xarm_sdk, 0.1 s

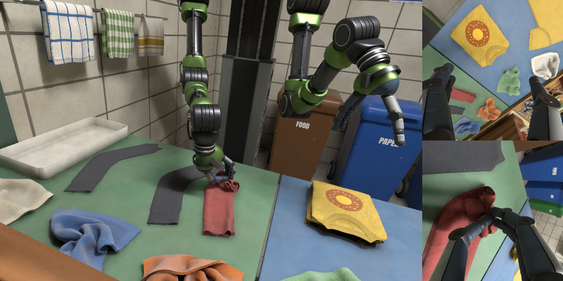R 476 109 844, -54 39 -74, -60 44 67, 0, tips 0 -7 146, 12 6 147, -12 7 148. L 483 435 1082, 12 12 -99, 71 69 17, 126, tips 0 75 145, 12 -74 147, -12 -74 147. Base. Camera 1111 264 1273, -86 -29 -43, -36 93 8
right.set_servo_cartesian([475.6, 108.9, 844.4, 137.9, 0.0, -125.9])
right.set_gripper_position(0)
right.move_thumb(0.0, -7.1, 145.9)
right.move_index(11.5, 5.9, 147.3)
right.move_middle(-11.5, 6.6, 147.7)
left.set_servo_cartesian([483.4, 435.2, 1081.9, 170.1, -0.1, 134.1])
left.set_gripper_position(850)
left.move_thumb(0.0, 75.2, 145.4)
left.move_index(11.5, -74.1, 146.5)
left.move_middle(-11.5, -74.1, 146.5)
base.move(0.0, 0.0, 0.0)

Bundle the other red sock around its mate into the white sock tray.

right.set_servo_cartesian([485.3, 101.4, 841.8, 136.7, -0.1, -125.9])
right.move_thumb(0.0, 5.6, 140.4)
right.move_index(11.5, -3.4, 143.4)
right.move_middle(-11.5, -4.2, 142.7)
left.set_servo_cartesian([483.5, 435.2, 1081.9, 170.1, -0.1, 134.1])
base.move(0.1, 0.0, 0.0)
